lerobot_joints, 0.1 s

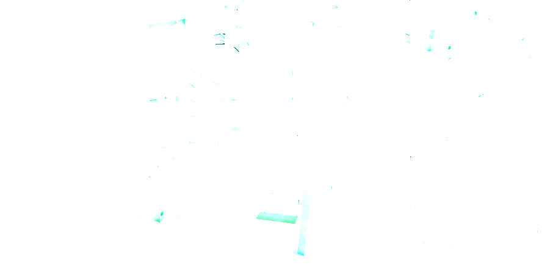R joints 112 27 -90 96 -69 98 -109, 432 -89 179, 0 0 -100, 0 -100 0, 128. L joints 108 82 -87 125 104 -105 104, 328 356 127, 1 0 -100, 85 -52 0, 20. Torso joints 297. Base. Camera -231 837 403, 73 -58 -36, -62 -79 1
{"right_j1.pos": 112.0, "right_j2.pos": 26.6, "right_j3.pos": -89.6, "right_j4.pos": 95.5, "right_j5.pos": -69.2, "right_j6.pos": 98.1, "right_j7.pos": -109.5, "right_grip.pos": 100, "left_j1.pos": 108.3, "left_j2.pos": 82.1, "left_j3.pos": -87.5, "left_j4.pos": 125.3, "left_j5.pos": 104.0, "left_j6.pos": -105.2, "left_j7.pos": 103.7, "left_grip.pos": 15, "t1.pos": 296.7, "forward.pos": 0.0, "left.pos": 0.0, "turn_left.pos": 0.0}

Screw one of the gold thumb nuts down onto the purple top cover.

{"right_j1.pos": 112.0, "right_j2.pos": 26.6, "right_j3.pos": -89.6, "right_j4.pos": 95.6, "right_j5.pos": -69.2, "right_j6.pos": 98.1, "right_j7.pos": -109.4, "right_grip.pos": 100, "left_j1.pos": 109.6, "left_j2.pos": 82.0, "left_j3.pos": -88.9, "left_j4.pos": 125.1, "left_j5.pos": 104.0, "left_j6.pos": -105.0, "left_j7.pos": 74.4, "left_grip.pos": 10, "t1.pos": 297.0, "forward.pos": -0.2, "left.pos": 0.0, "turn_left.pos": 0.0}
